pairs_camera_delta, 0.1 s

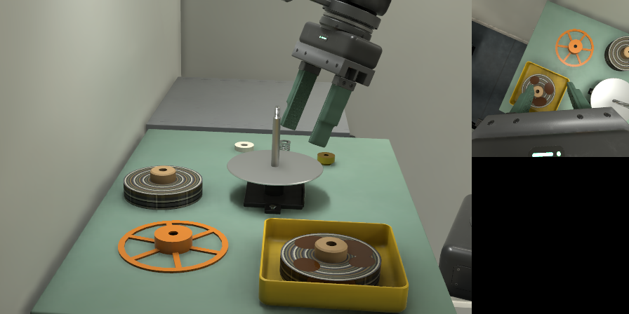R 84 -36 855, -36 92 17, -41 -32 86, 62. Camera 441, 2 -94 -34

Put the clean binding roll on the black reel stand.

position x=-37 y=-19 z=+36 rotation rx=-0.1 ry=+5.6 rz=+2.1
